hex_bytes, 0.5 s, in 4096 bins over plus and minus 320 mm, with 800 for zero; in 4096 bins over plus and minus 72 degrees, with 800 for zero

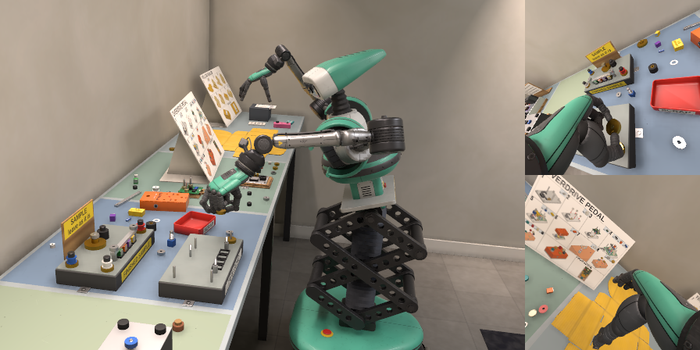R -9 413 2194, 0 100 0, -100 0 5, 96, tips 15 -12 123, 21 106 124, 4 106 125, -13 107 122, -28 104 102. L -86 555 1275, -1 100 1, 94 1 35, 13, tips 17 -27 107, 18 -65 108, 6 -45 63, -10 -43 56, -22 -42 51. Base. Camera 663, 2 33 95, 100 -5 0

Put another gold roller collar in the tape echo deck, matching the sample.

80080080080080080000080080080080080080080080080080080080080080080049F6928048028065A8FFF800800800800800800800800800800800800800800800800800800
